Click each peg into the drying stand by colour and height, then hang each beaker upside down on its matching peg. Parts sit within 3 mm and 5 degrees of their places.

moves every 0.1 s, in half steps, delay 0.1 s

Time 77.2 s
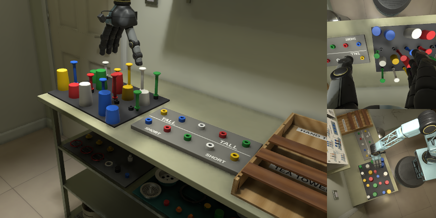C526 R465572503500600500428500570152t500408676i530590678m500590678r470590678e402428441

hold
Rt500503500i500497500m500497500r500497500
R502500501t500507500i500493500m500493500r500493500
R502502504t500510500i500490500m500490500r500490500
R504504505t500510499i500490499m500490499r500490499
R506504509t500509499i500490499m500490499r500490499
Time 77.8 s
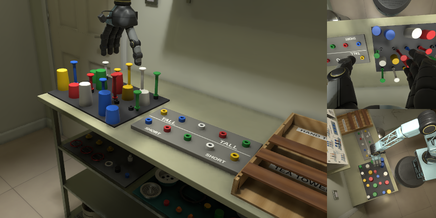C526 R466572504500600500428500570137t500418676i530579678m500579678r470579678e402429441

R508506510t500507500i500490500m500490500r500490500
R511506512t500507500i500490500m500490500r500490500
R513508513t500507500i500489500m500489500r500489500
R515508517502502501500t500507500i500489500m500489500r500489500
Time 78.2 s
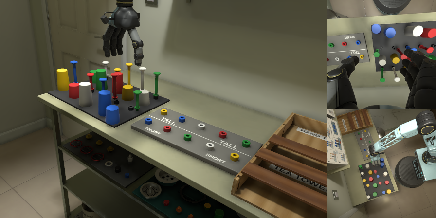C526 R468573506500600500428500570116t500427676i530566678m500566678r470566678e405431443

R514510519t500508499i500489500m500489500r500489500
R516512523502502501500t500508499i500489500m500489500r500489500
R520512525502502501500t500509499i500489500m500489500r500489500
R521514526502502501500t500509500i500489500m500489500r500489500
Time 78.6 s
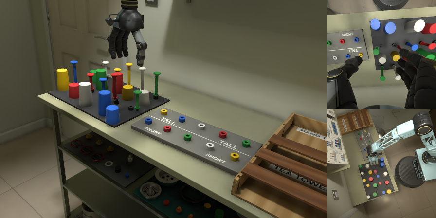C526 R471576510498600501430498571094t500435676i530553678m500553678r470553678e410434445

R523516527502504501500t500510500i500488500m500488500r500488500
R523516527503504502500t500511500i500488500m500488500r500488500
R524516530t500510500i500488500m500488500r500488500
R525516528503502502500t500510500i500490500m500490500r500490500
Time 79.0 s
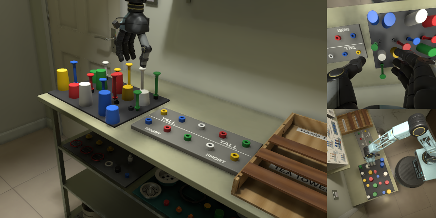C526 R476579516497600503431496572068t500447676i530539678m500539678r470539678e416438448

R522516529503504502500t500511500i500495500m500495500r500495500
R525516528t500512500i500496500m500496500r500496500
R525514528502504501500t500512500i500498500m500498500r500498500
R525516528503504502500t500502500i500498500m500498500r500498500
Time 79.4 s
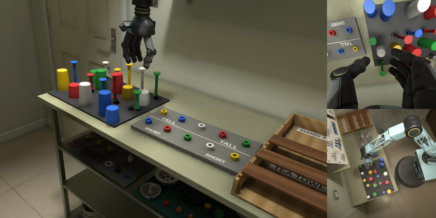C526 R481582522495600504433494574049t500459676i530532678m500532678r470532678e422444451

R525516528t500509498i500494499m500494499r500494499
R523516527504504500500t500502500i500500501m500500501r500500501
R522514529t500504500i500501500m500501500r500501500
R522514529503504502500t500507499i500498499m500498499r500498499
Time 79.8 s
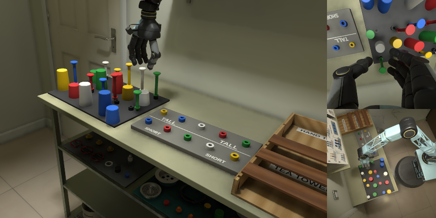C526 R486585528494600506435491576043t500464675i530531678m500531678r470531678e427449454

R524516530t500502501i500501500m500501500r500501500
R525516528502504501500
R523514527502504501500
R520514525t500499500
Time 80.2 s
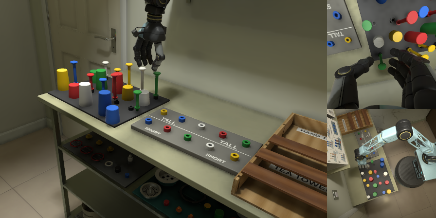C526 R491588533493599507437490577041t500466676i530531678m500531678r470531678e430453457

R519514522503502499500i500501500m500501500r500501500
R517512521503502499500
R516508520
R514508519502500501500
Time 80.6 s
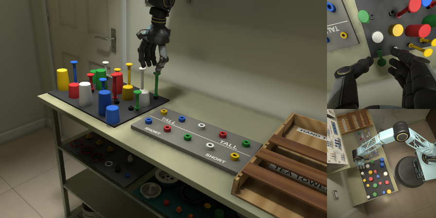C526 R495591538493599509438489578043t500466676i530532678m500532678r470532678e434459460

R512510515
R511508512
R508504510
R508504510502502501500
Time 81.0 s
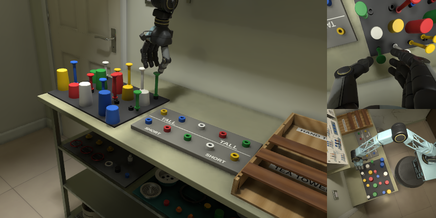C526 R497593541492599509438488578043t500466676i530532678m500532678r470532678e436463462

R505504508
R505502503
R502500504
hold
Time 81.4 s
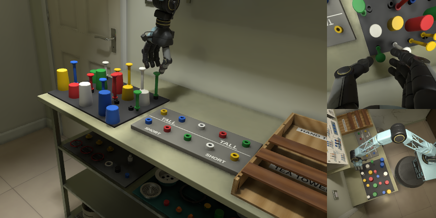C526 R498593542492599510439487578043t500466676i530532678m500532678r470532678e437464463

hold
R501500498
hold
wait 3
R499520502
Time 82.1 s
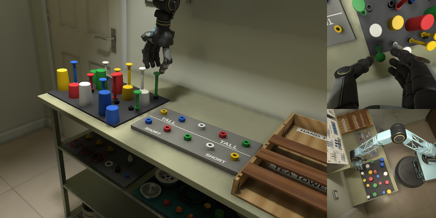C526 R498593543492599510439487578043t500466676i530532678m500532678r470532678e437464463

R499540502
R500548500
R500538500t500502500i500498500m500498500r500498500
R500524500t500505500i500494500m500494500r500494500
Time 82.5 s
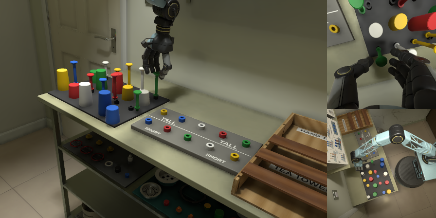C526 R498601543492599510439487578042t500466676i530532678m500532678r470532678e440468464

R497516501t500509500i500491500m500491500r500491500
R500508500t500511500i500489500m500489500r500489500
Rt500512500i500489500m500489500r500489500
Rt500502500i500499500m500499500r500499500
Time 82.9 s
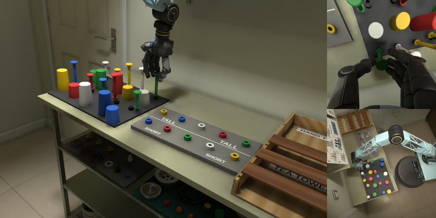C526 R498604543492599510439487578024t500475676i530522678m500522678r470522678e440469465

Rt500505499i500497499m500497499r500497499
Rt500501500i500498500m500498500r500498500
Rt500505500i500495500m500495500r500495500
hold
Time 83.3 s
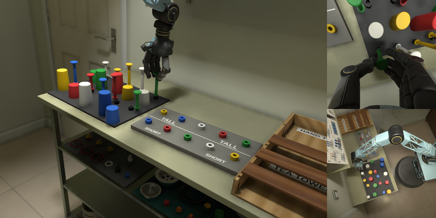C526 R498604543492599510439487578015t500479676i530517678m500518678r470517678e440469465

Rt500505498i500499499m500498499r500499499
R500498500t500509496i500497498m500495497r500497498
R500490500t500512494i500495497m500492496r500495497
R500476500
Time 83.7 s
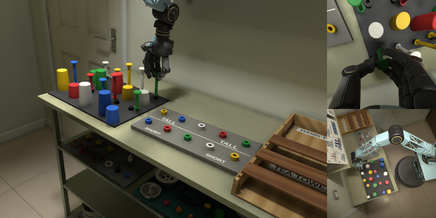C526 R498603543492599510439487578010t500484674i530513676m500518678r470513676e440469464

R503458495t500510497i500496499m500490497r500496499
R511446486t500508497
R530442465500502500500m500489497
R546444444500504500500t500508497i500499500m500488496r500499500
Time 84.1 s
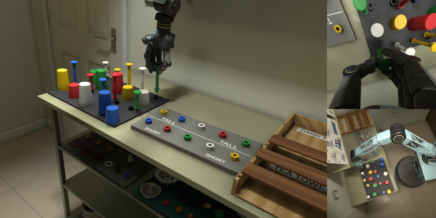C526 R500594541492599510439487578009t500486674i530510675m500518678r470510675e438465463

R561456425500508500500i500499500r500499500
R568466418500512500500
R571478412500514500500i500499500m500487496r500499500
R573486414500516500500
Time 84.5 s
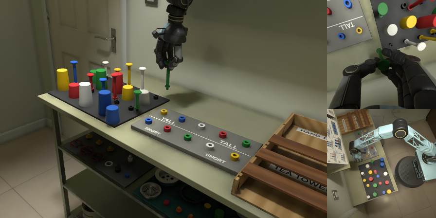C526 R514585523493599511445487583009t500486674i530509675m500518678r470509675e440462451

R572496411499516502500
R574502412500516500500
R574508412498518499500
R574510412498518499500
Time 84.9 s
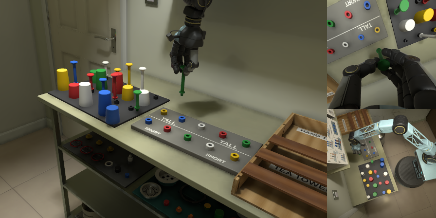C526 R529585505494599512456487589009t500486674i530508675m500518678r470508675e445465443

R573514414500518500500
R574514412500518500500t500507497
R572512411500520500500t500507498
R573510414499520497500
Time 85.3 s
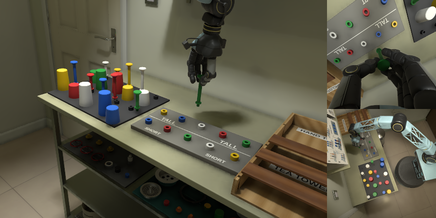C526 R545588487495599512468487594009t500486674i530508675m500518678r470508675e451473436

R573510414499518497500
R574508412498516499500
R573510414500516500500t500506498i500501501m500488497r500501501
R573512414500516500500
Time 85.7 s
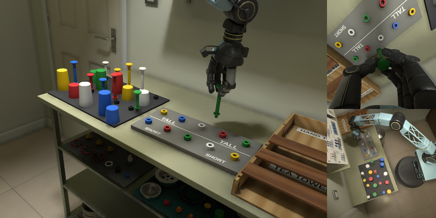C526 R560590469497599512480487597009t500485674i530509675m500518678r470509675e457483430

R571512415501514498500t500505499
R568514420499512497500t500504498i500501500m500491497r500501500
R559516431498508499500t500503499m500492497
R546514447498506499500t500502500i500502501m500493498r500502501
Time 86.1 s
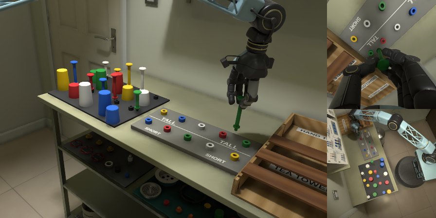C526 R574593452498599513488487598010t500484675i530510676m500518678r470510676e464499425

R531510463i500502501r500502501
R517506478t500503499m500492497
R508502491t500503499m500493498
Rt500501500i500502501m500494498r500502501
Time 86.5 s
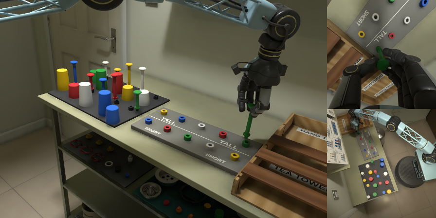C526 R578595447499599513489487599010t500484676i530511677m500518679r470511677e466507424

R500498500
hold
Rm500495498
Rt500501500i500501500m500496499r500501500
hold
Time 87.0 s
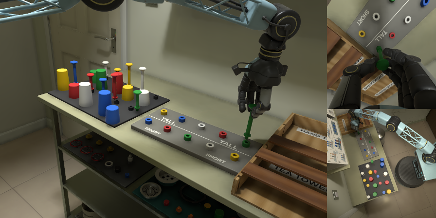C526 R579594447499599512489488599012t500482676i530513678m500518679r470513678e466506424

Rt500500499i500501500r500501500
Ri500501500r500501500
hold
R500500500t500503499i500499500m500495498r500499500
R503506502t500507498i500498499m500494498r500498499
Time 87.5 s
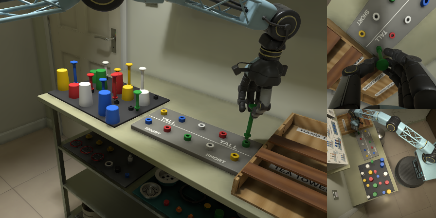C526 R579594447499599512489488599012t500482676i530514678m500517679r470514678e466506424

R505512503498500499500t500510496i500496498m500492497r500496498
R503516502
R501516503t500507497
R500512500i500499500m500491497r500499500
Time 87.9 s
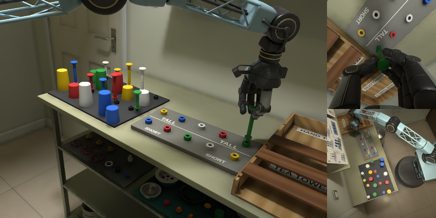C526 R579597447499599512489488599009t500484675i530511676m500517678r470511676e467508425

R500508500t500507498
R500504500i500499500m500490497r500499500
hold
hold
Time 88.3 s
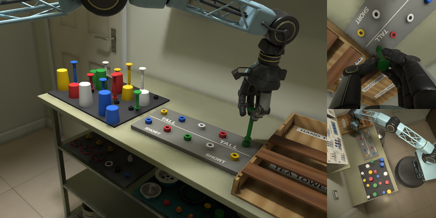C526 R579598447499599512489488599009t500485675i530510676m500517678r470510676e467509425

R500496500t500504499i500501501m500493498r500501501
R499492502
R498492503t500503499i500502501r500502501
R498496506t500502499m500494498
R500504504t500501499i500502500r500502500
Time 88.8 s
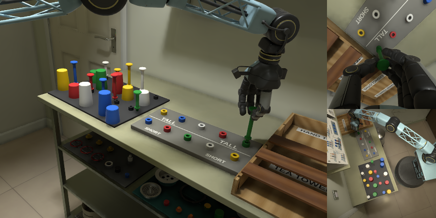C526 R579597448499599512489488599010t500484675i530511677m500517679r470511677e467508425

R499510502t500501500m500495499
R499510502m500494498
R500506500t500504499i500499500m500493498r500499500
Rt500506498
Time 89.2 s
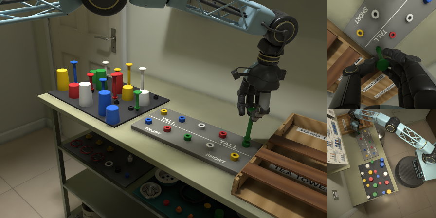C526 R579598448499599512489488599010t500483676i530513677m500517679r470512677e467509425

hold
Rt500505499
Rt500503499m500494498
Ri500501500r500501500
Rt500502499
Rt500501500
hold
Rt500504499i500499500m500493498r500499500
R499504497502500501500t500510496i500496499m500490496r500496499
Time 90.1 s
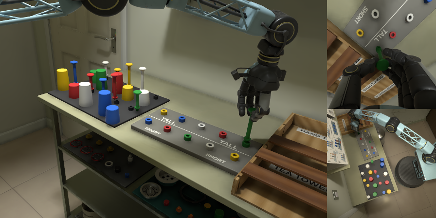C526 R579599448499599512489488599010t500483676i530512677m500517678r470512677e467509425

R499506494504500500500t500517493i500493498m500486495r500493498
R500510496504500500500t500516493
R500514496i500495498m500484494r500495498
R500518500502500501500m500482494
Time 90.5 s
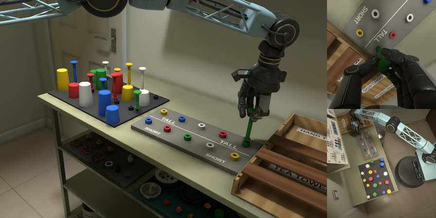C526 R579600447499599514489486598007t500487674i530506675m500518678r470506675e467510424

R498520499
R498516499t500512495
R498518499
R500518500
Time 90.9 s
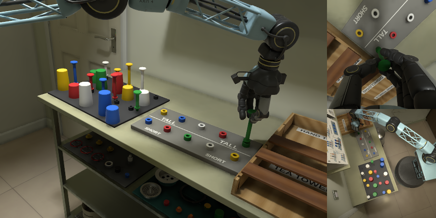C526 R579601447499599515489485598007t500488674i530504674m500518678r470504674e467511423

hold
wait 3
R499520497t500513495i500499500m500480493r500499500
R499524494
R499528494
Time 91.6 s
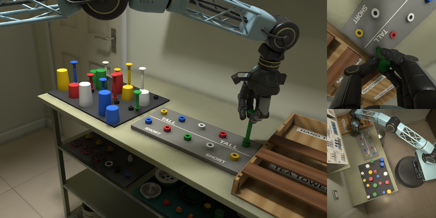C526 R579601447499599515489485598007t500488674i530504674m500519678r470504674e467511423

R499528497t500516493m500484496
hold
hold
R499520502
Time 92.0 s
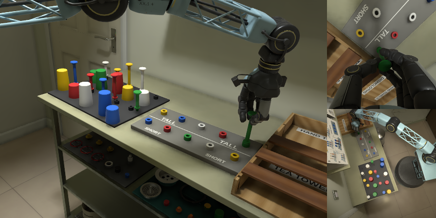C526 R579602446499599515489485598007t500490673i530503674m500520679r470503674e467512423

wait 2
R499510502t500507497m500490498
R499502502t500499500m500499500
R499502502i500501500m500500499r500501500
Rm500500499
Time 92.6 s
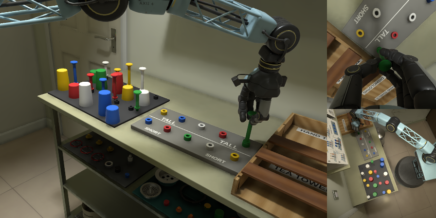C526 R579602446499599515489485598008t500489674i530503674m500521679r470503674e467512423

Rt500500499i500502500m500501500r500502500
Rt500499499i500502500r500502500
Rt500495500i500506501m500504500r500506501
Rt500488501i500514502m500507499r500514502
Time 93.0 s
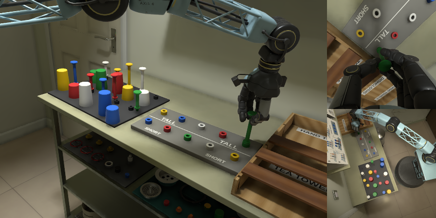C526 R579602446499599515489485598013t500487673i530506674m500523679r470506674e467512423

Rt500482502i500518503m500508499r500518503
Rt500487502i500515503m500505500r500515503
Rm500501500
Rt500498501i500505501m500498500r500505501
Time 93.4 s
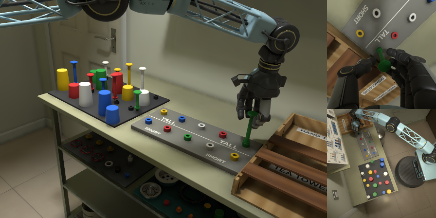C526 R579602446499599514489485598035t500472675i530524678m500530678r470524678e467512423

R500498500t500498500i500504500m500499499r500504500
R500488500t500495500i500507500m500504500r500507500
R500476500t500495500m500504500
R499456502m500502500
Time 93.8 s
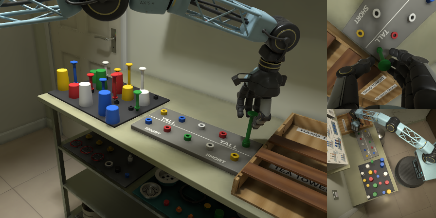C526 R579600446499599514489485598040t500468676i530530678m500532678r470530678e467511423

R496440502
R484434511
R468440520t500499500
R449450534
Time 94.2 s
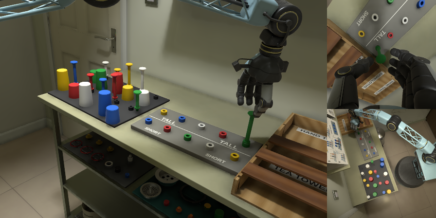C526 R576588448499599514489486598042t500466676i530532678m500532678r470532678e464500423

R434458543
R419468552
R412476559500498500500
R407486563
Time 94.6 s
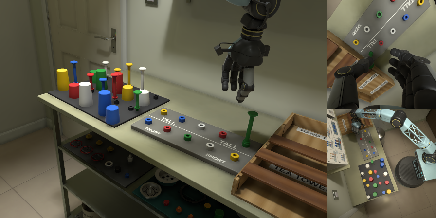C526 R561582459499599514489486598043t500466676i530532678m500532678r470532678e454477424

R405492562
R405498562499498502500
R405502562
R405510565
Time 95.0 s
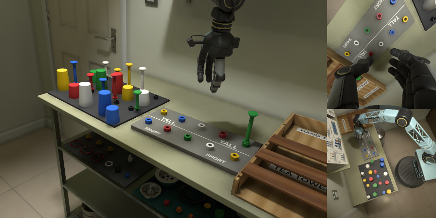C526 R544581470499599514488486598043t500466676i530532678m500532678r470532678e446464427

R406514561
R406516561501498503500
R408518562
R407520563500498500500
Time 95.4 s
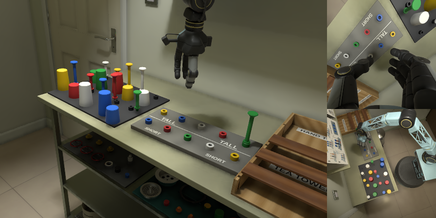C526 R524584483499599514487486598043t500466676i530532678m500532678r470532678e437454432

R407520563500498500500
R405516562
R406514561499498502500
R407512563
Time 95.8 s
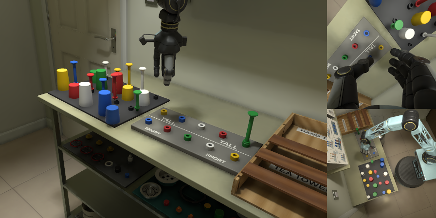C526 R502588497499599513486487598043t500466676i530532678m500532678r470532678e427446440

R405510565
R405510562499498502500
R406510561
R405510562500498500500
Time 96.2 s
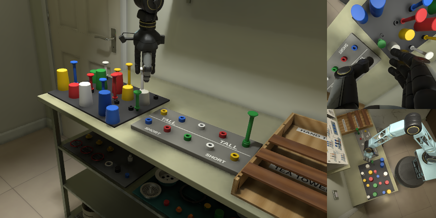C526 R485590509498599512485487598043t500466676i530532678m500532678r470532678e422442446

R405510562
R408508562
R412510559501498503500
R420508553
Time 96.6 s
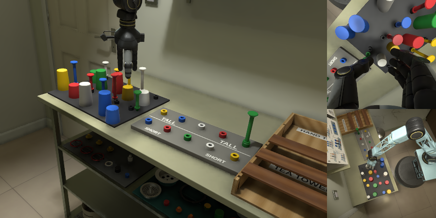C526 R464592523498599512485487598043t500466676i530532678m500532678r470532678e413439456

R434506543
R453504529
R469504518500500500500
R486502510
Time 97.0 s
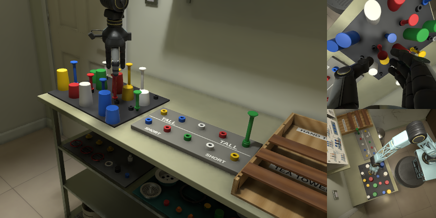C526 R453594530498599512484487598043t500466676i530532678m500532678r470532678e409438460

hold
hold
hold
hold
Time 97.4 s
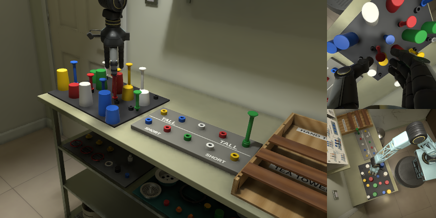C526 R452594530498599512484487598043t500466676i530532678m500532678r470532678e409438461

hold
hold
R499520502
R496540502
R497548501
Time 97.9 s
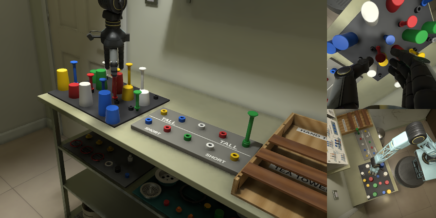C526 R452596531498599513484487598043t500466676i530532678m500532678r470532678e409438461

R500538500t500501500i500498500m500499500r500498500
R501526498t500505500i500495500m500495500r500495500
R500516500t500508500i500491500m500492500r500491500
R500508500t500511500i500489500m500489500r500489500
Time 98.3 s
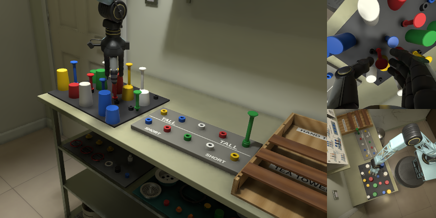C526 R452604531498599512484487598035t500470676i530527678m500528678r470527678e414443465

Rt500512500i500489500m500489500r500489500
Rt500505500i500499500m500497500r500499500
Rt500504499i500497499m500498499r500497499
Rt500501500i500498500m500499500r500498500
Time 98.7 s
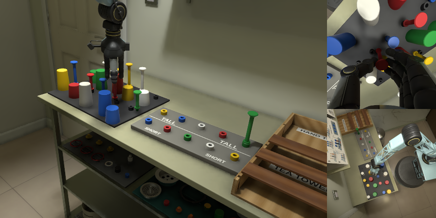C526 R452604531498599512484487598018t500479676i530520678m500520678r470520678e414443465

Rt500504500i500495500m500496500r500495500
Ri500496500r500496500
Rt500499500m500499500
R500498500t500504498i500498499m500497499r500498499
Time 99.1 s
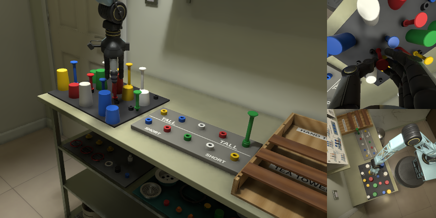C526 R452604531498599513484487598015t500480676i530515678m500519678r470515678e414443465

R500490500t500510496i500496498m500494498r500496498
R501478498t500514494i500494497m500492497r500494497
R505458496t500512495i500495498r500495498
R515440491i500496499m500490496r500496499
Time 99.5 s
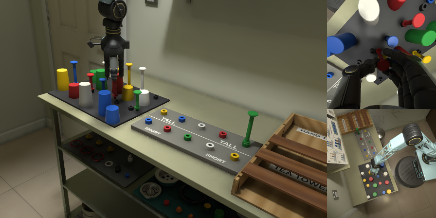C526 R452600530498599512484487598009t500486673i530510675m500519678r470510675e412441463

R536426481t500508497i500498500r500498500
R556424469
R573430461m500489497
R583442453
